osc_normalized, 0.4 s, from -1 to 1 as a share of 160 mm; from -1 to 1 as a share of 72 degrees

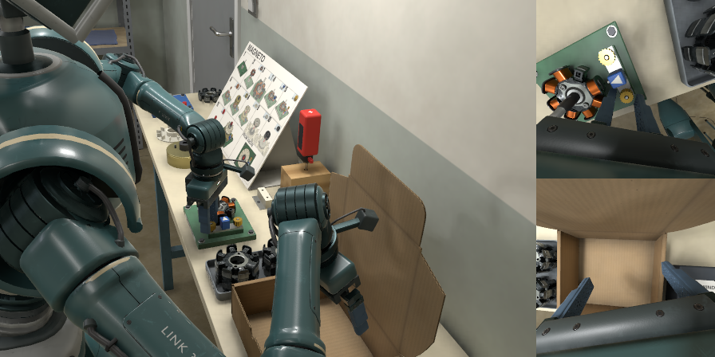R 417 -178 149, 36 10 -93, 26 -97 0, 110. L 323 234 46, 0 0 -100, -60 -80 0, 30. Base. Camera 95 -741 720, 30 82 -49, 94 -33 3

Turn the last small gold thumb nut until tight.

[0.000, 0.000, 0.000, 0.000, 0.000, 0.000, -1.00, -0.001, -0.026, 0.001, -0.005, -0.004, 0.704, 0.64, 0.000, 0.000, 0.000]
